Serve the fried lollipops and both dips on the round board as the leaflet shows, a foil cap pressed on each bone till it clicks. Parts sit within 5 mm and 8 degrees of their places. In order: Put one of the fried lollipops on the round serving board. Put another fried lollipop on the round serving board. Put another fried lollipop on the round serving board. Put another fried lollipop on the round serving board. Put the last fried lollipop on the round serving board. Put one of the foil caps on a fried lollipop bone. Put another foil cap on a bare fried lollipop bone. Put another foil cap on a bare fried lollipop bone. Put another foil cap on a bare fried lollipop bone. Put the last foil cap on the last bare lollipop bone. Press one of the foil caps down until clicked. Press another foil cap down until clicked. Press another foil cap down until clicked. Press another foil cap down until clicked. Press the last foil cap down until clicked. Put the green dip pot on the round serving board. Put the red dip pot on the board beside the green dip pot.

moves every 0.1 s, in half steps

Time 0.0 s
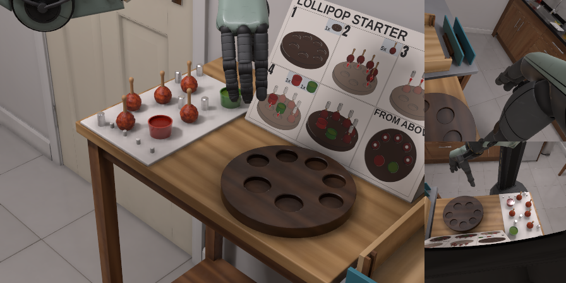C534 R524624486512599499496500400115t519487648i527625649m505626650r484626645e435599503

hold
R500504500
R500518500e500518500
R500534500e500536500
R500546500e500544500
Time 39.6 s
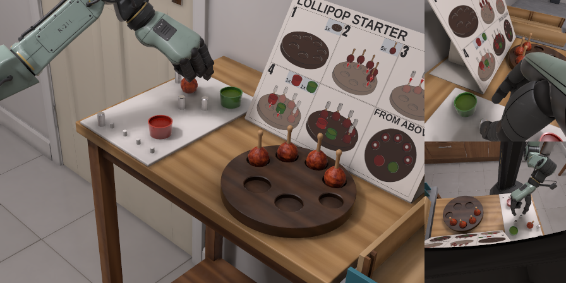C534 R496664564530588536577500436020t519529649i520584650m508552589r487549579e389650514

R448504564500490500500
R460504548500494502500
R476502528502496502500
R492502510
R498500502
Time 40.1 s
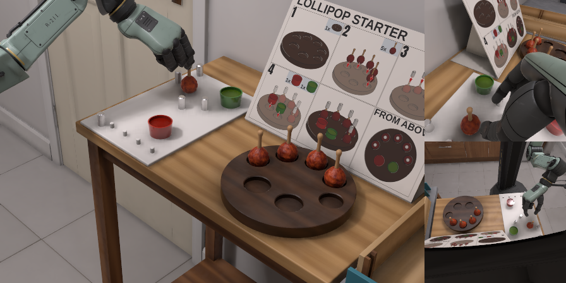C534 R487664575528588538580500440020t519529649i520584650m508552589r487549579e385651516

hold
Ri500501500
R506506504t500504500i500498500
R512514512t500505500i500497500
R514520520
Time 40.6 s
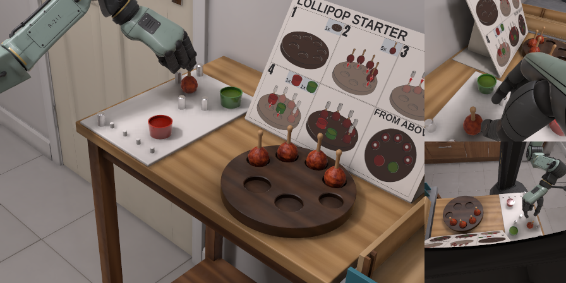C534 R488667577528588538580500440016t520533649i520582650m508552589r487549579e386651517

R516522524t500504500i500496500
R516520522t500504500i500496500
R514518518
R510514514t500504500i501496500
R506510510t500504500i501496500
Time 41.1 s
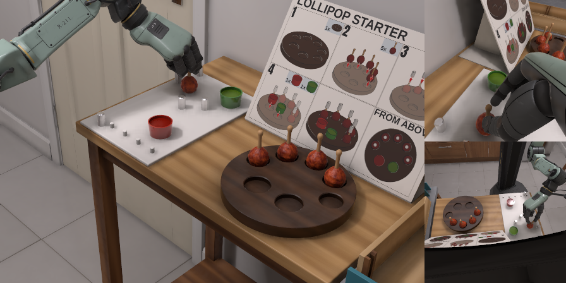C534 R492672582528588538580500440008t520538649i521577650m508552589r487549579e389649520

R504508506i500496500
R504504504t500504500i500496500
R502504502t500504500i500496500
R502502502i500496500
Rt499504500i500496500
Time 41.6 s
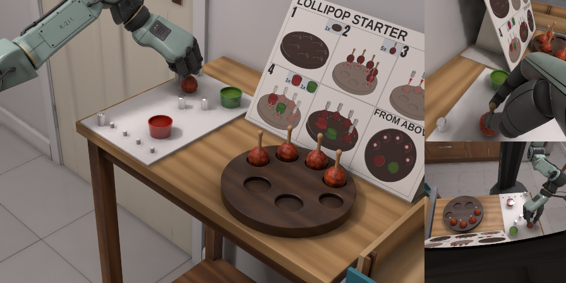C534 R493673583528588538580500440000t520543649i521571650m508552589r487549579e389648521

Rt499504500i500496500
Rt500504500i501496500
Rt500501500i500499500
Rt501504498i501496498m500500499r500500499
R500490498t501506498i501494498m500500496r500500496
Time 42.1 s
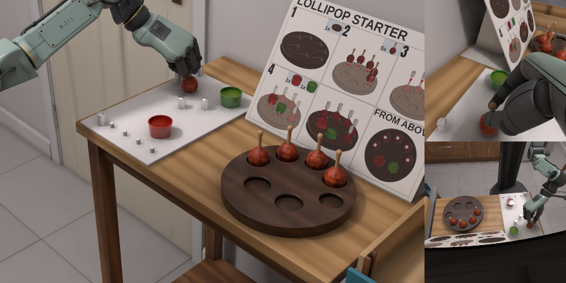C534 R493673583528588538580500440000t520545649i522569650m508553589r487549579e389648521

R504470494
R516458476498504500500t500506498m500500496r500500496
R532458450498510500500m500500496r500500497
R546464430500512500500m500500496r500500497
R552472422500512500500m500500496r500501497
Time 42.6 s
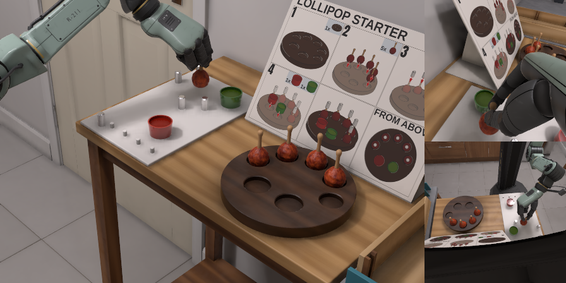C534 R501662571531588535575500434000t519546648i522568650m508553582r487549573e394647520

R552476420500512500500
R550476420500512500500m500500497r500501498
R550476420500514498500
R552476420500514498500m500501498r500501498
R552476420498514500500
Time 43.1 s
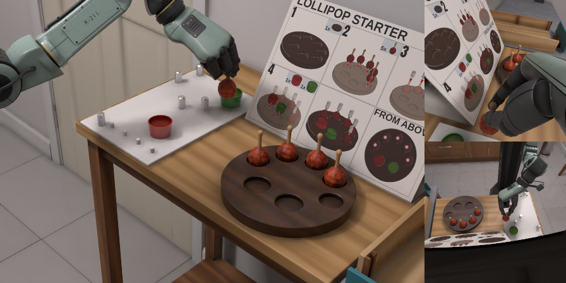C534 R515656548535588532567500426000t519546648i522568650m508553578r487550570e402644514

R552476420498512500500
R550478420500512500500
R550476420500514500500
R552476420498514498500
R552476420498512498500
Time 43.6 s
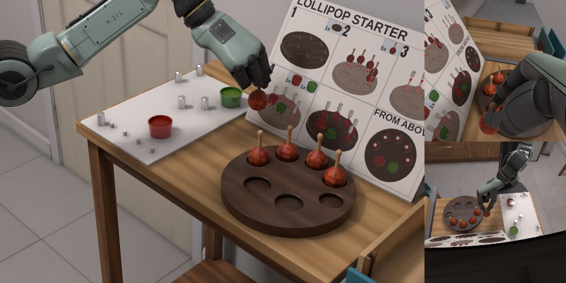C534 R530650525538588527558500418000t519546648i522568650m508554578r487551569e413639509

R550476420500512500500
R550476420500514500500
R552476420500514498500
R552478420500514498500
R550492420500514500500
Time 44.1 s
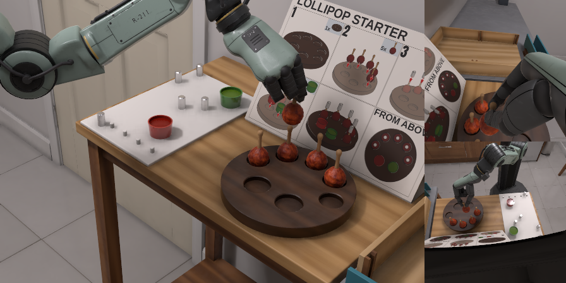C534 R545644502541588522547500412000t519546648i522568650m508554578r487551569e425631502

R550510422498514500500
R548530426498514498500
R542550434500514498500
R536566442500514498500t502506499i501494498
R532572450498514498500
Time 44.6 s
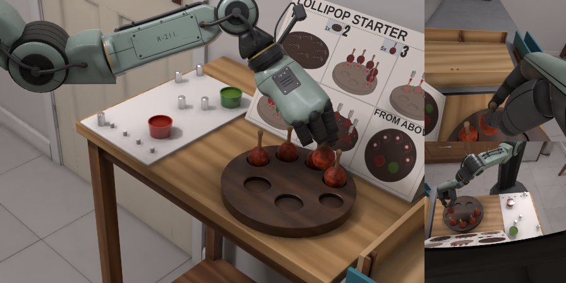C534 R557656482544588517535500406000t520546649i522568650m508554578r487551569e433623495

R526564460498512498500
R518548472500508498500
R510528482
R502510494498502500500
hold
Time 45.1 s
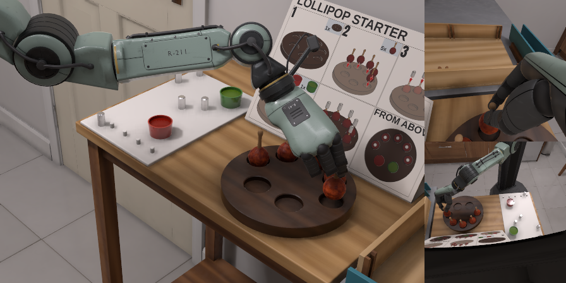C534 R561665476545588514530500405000t520546649i522568650m508554578r487551569e436619492

hold
R500502500
R498508500
R498512498
R498516500
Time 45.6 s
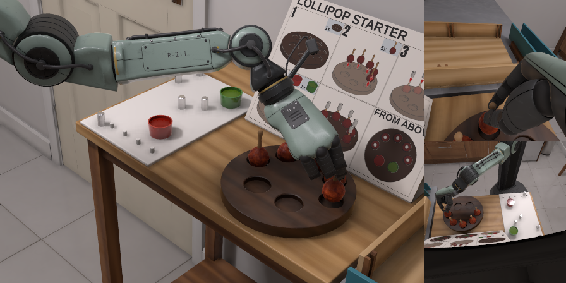C534 R560668476545588513530500404000t520546649i522568650m508554578r487551569e436619493

R498518500
R498516500
R500510500
hold
hold
hold
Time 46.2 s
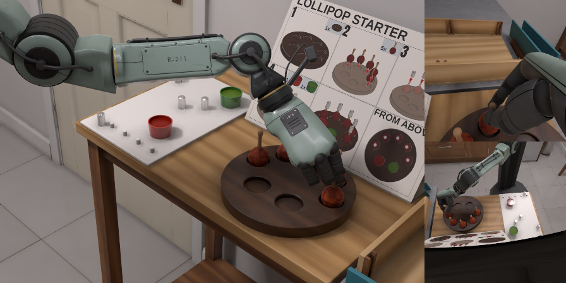C534 R560671476545588513530499405000t520546649i522568650m508554578r487551569e436619493

hold
R500502500t500505499i500496499
Rt500502500i500499500
R498502500t500499500i500501500
R498502500
Rt500499500i500501500
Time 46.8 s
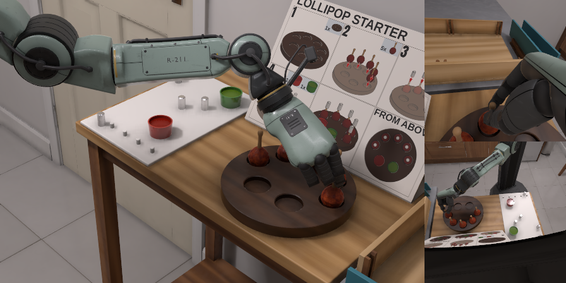C534 R560671476545588513530499405000t520545649i522569650m508554578r487551569e436619493

R498498500t500499500i500501500
R484486498t500497500i500503500
R466478496t500492500i499507500m500500502r500499503
R450480506502496500500t500489500i499510500r500499506
R442486520502494500500t500488500i498512500m500497506r500498507
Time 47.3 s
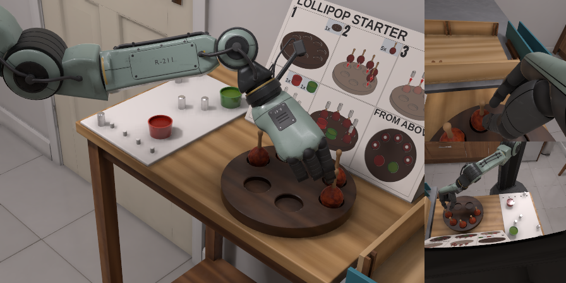C534 R553667476545588514531500405008t520538649i521576650m508554580r487550572e429627492

R436492530500492500500t499488500i498512500m500499505r500499506
R430500542500488500500t499490500i498510500r500499504
R422506552500486500500i499505500m500500503r500500503
R418506555500486502500i500501500m500500503
R416506555500486502500
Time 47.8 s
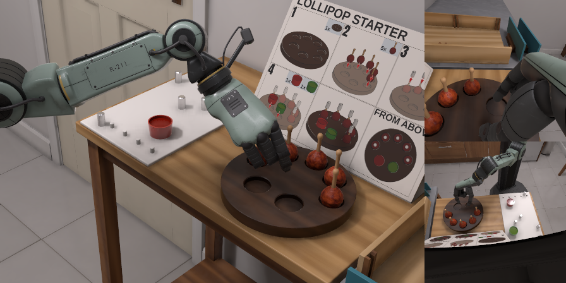C534 R533667489543588519541500409027t519524649i519589650m508552586r487548579e410643495

R418508555500486502500m500500503
R418508555500486502500m500500503
R418508553500486502500
R420508556500486502500
R424506562500486500500
